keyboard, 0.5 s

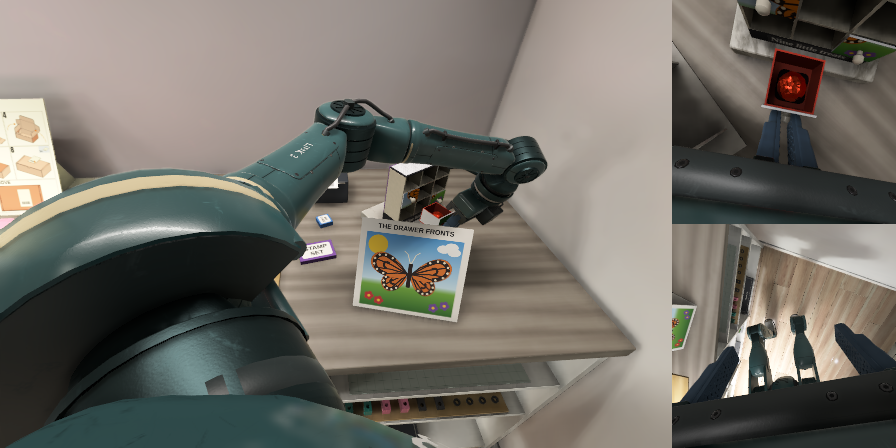R 370 153 33, 0 100 0, 55 0 -84, 110. L 257 424 492, -22 93 29, 83 3 55, 10. Base. Head 57 40. Camera 505, 0 65 76, 100 0 0

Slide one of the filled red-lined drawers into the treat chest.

L> a34 f3 s1 i1 l1 x10
